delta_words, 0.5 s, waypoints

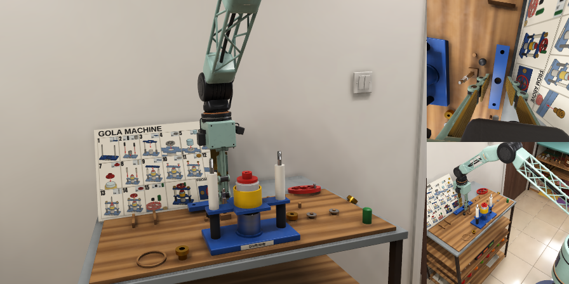R 4 343 940, 0 100 0, -24 0 97, 52. Base. Camera 1270, -1 18 98, 100 6 0

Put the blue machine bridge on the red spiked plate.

R down 2 tipaway 0 close 25 B500500500
